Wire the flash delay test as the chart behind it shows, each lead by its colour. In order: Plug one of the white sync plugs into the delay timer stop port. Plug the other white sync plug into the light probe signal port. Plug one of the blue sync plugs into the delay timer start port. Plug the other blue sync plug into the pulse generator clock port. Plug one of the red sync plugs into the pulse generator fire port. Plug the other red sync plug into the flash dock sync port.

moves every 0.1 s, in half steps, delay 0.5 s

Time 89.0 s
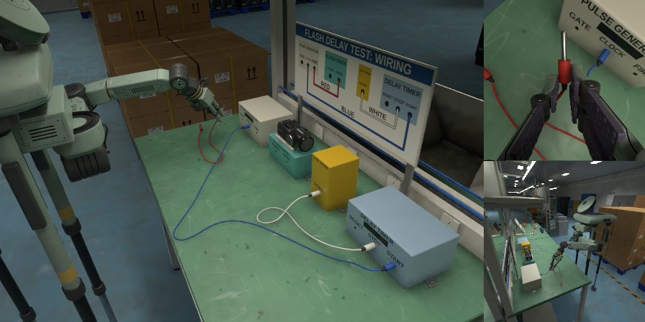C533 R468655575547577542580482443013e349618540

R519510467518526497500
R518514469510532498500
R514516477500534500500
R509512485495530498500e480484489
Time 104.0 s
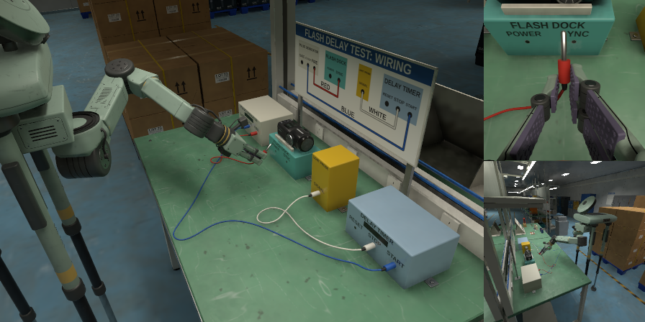C533 R504661504563573527538500408013e397597544

R512514497485500536500
R510514498484500535500
R510514498487502531500
R510510498491502525500
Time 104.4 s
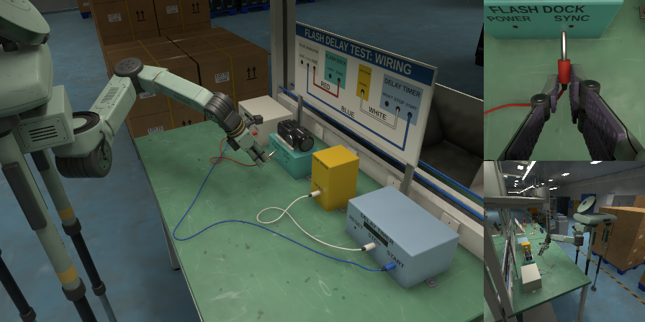C533 R506663504544588518537501407013e405599543

R509508501494500517500
R512504504
R516500507
R518500508500500500500
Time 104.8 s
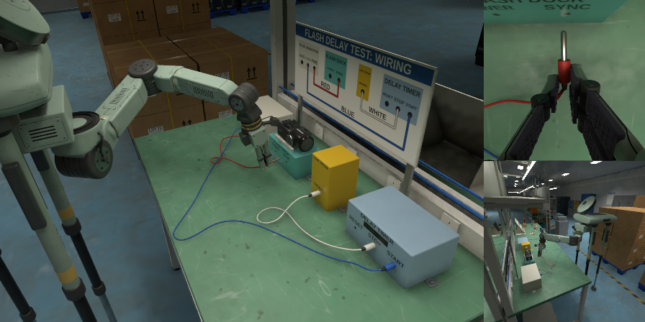C533 R508666503518598507537500407013e417601540

R518500508
R516500507
R510500504
R512500504
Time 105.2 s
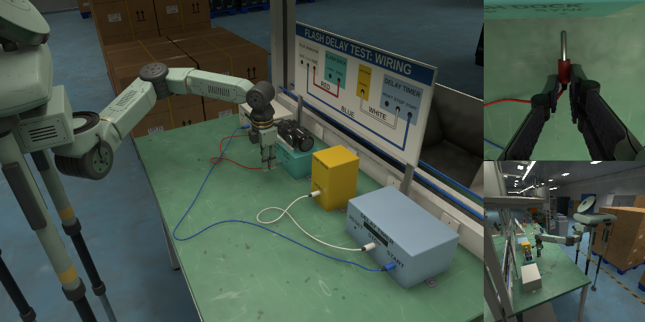C533 R511668503505600502536500407013e425603537

R516500507
R518500508
R521500509
R523500510
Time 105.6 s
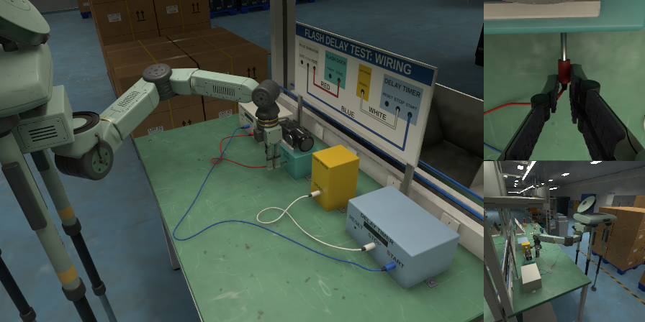C533 R514668505504600502536500407013e427604536

R523500510
R523500510
R518500508
hold
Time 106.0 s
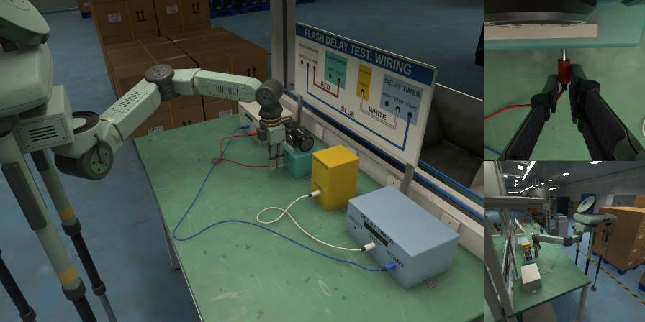C533 R517668506504600502536500407013e430604535

hold
R503498501
R497498499
hold
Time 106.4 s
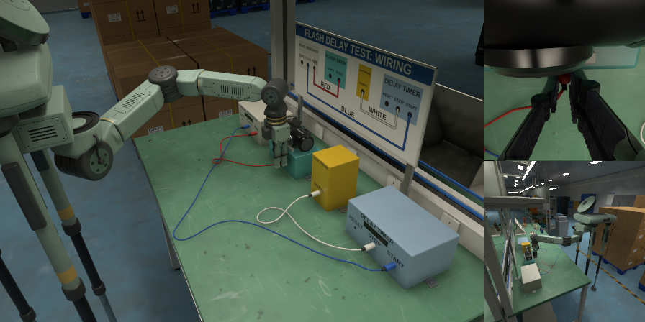C533 R521668507503600501536500407013e433605533

R497498499
hold
hold
R497498499500500500514
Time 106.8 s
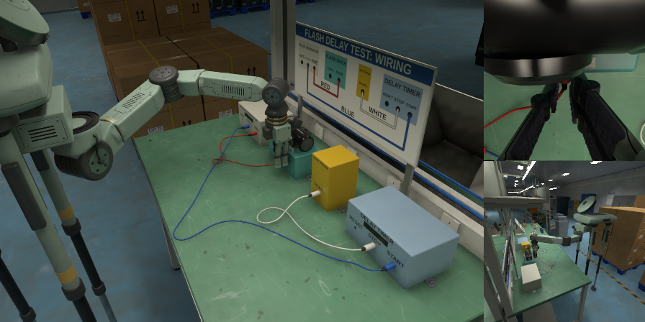C533 R521668507504600502536500407013e432605534

hold
hold
hold
hold
hold
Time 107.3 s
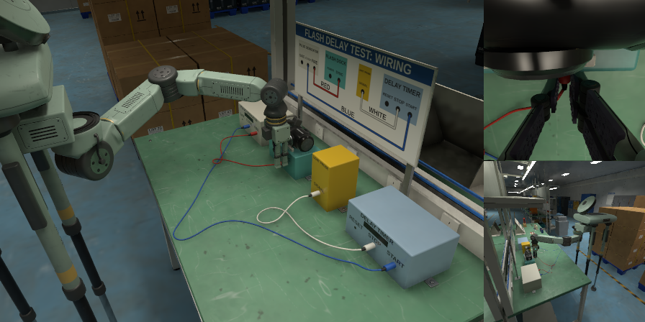C533 R521668507505600502536500407013e432605534

R497496499
R495490498
R488476496498500501500
R478460494491500499500
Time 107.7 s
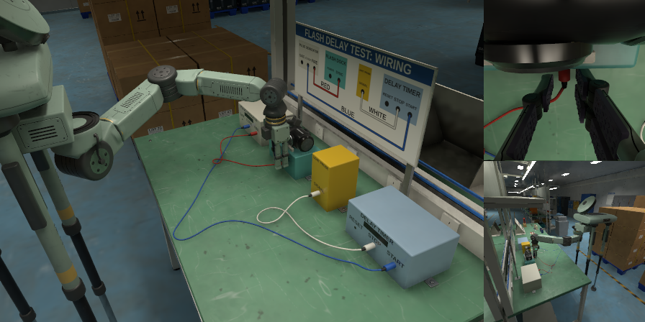C533 R520668507505600502536500407027e432605534

R468452489486500493500
R460454486483500485500
R453456485480500478514
R450458483476500473500
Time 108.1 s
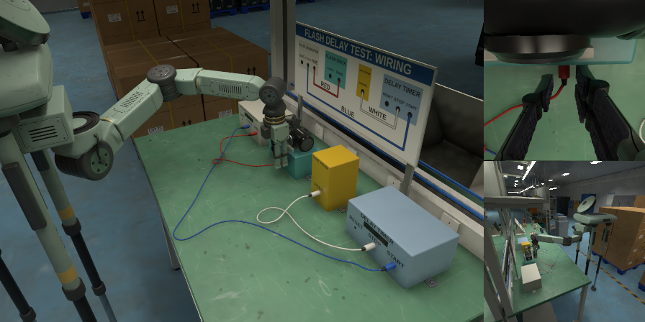C533 R520666507505600502536500407027e431604534

R448458482475500471529
R448458482477500470500
R450460483480500471532
R450462483481500469500
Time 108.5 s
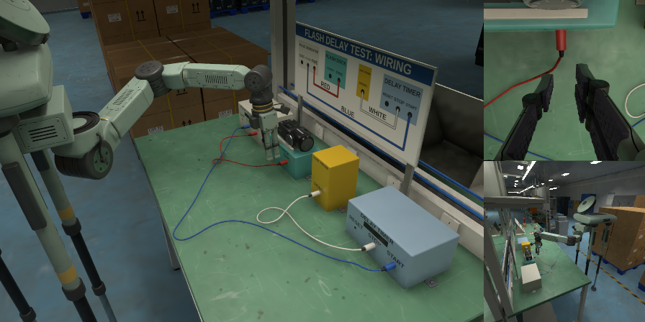C533 R512656504513599491536487407027e421602538

R450472483481500469529e402566509
R449484482482500471500e406578503
R455496484486500471526
R460502486490498470500
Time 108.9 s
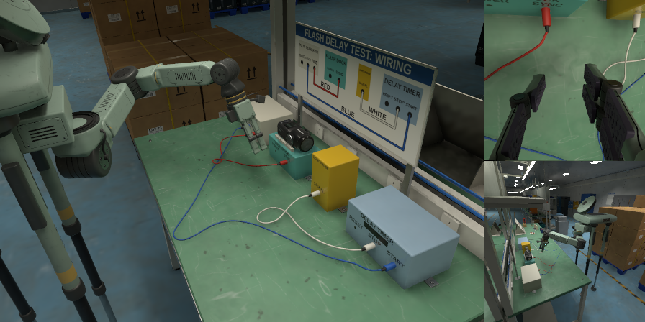C533 R500647501535591476531465412051e399607546

R467504487491498473523
R477502492494498479500
R490502496497498488500
R497502497
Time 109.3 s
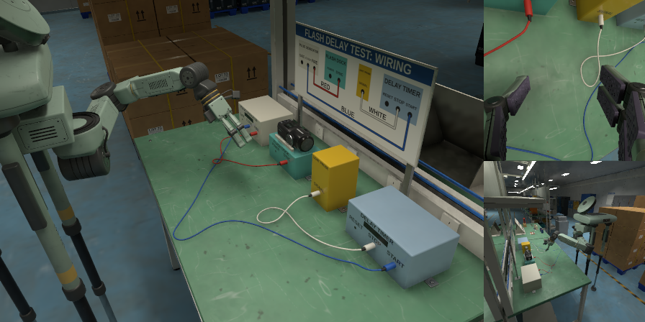C533 R489642497554576465521448417086e377620548

R500500500500500500500
R500500500
hold
hold
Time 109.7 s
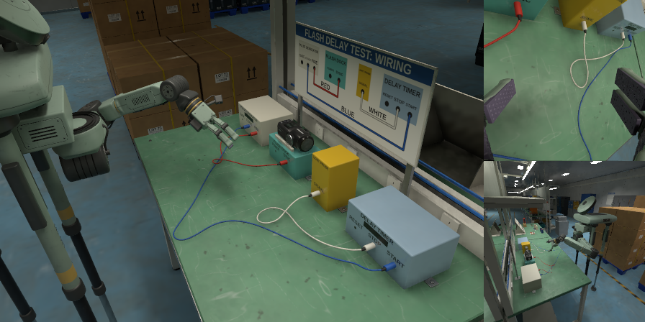C533 R483642495568563463512440421113e361635544

hold
hold
hold
hold
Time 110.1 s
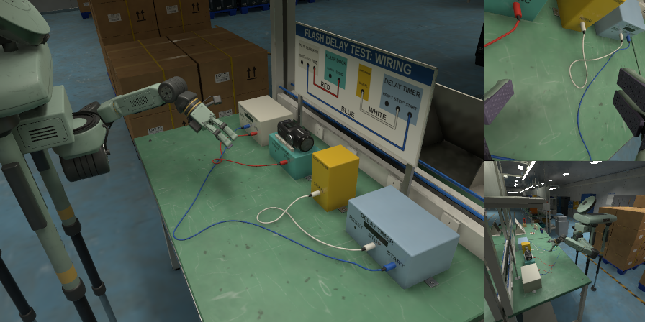C533 R483642494569563463512440421113e361635544

hold
hold
hold
hold
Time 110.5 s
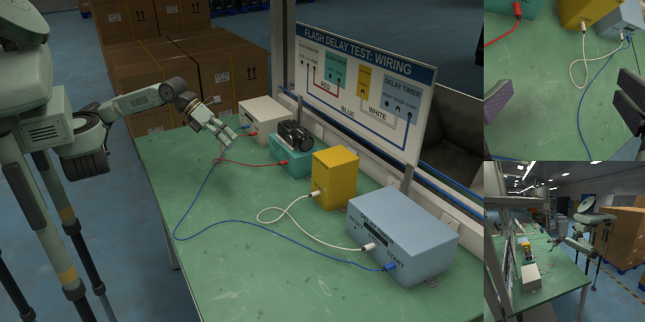C533 R483642494568563463512440421113e361635544

done
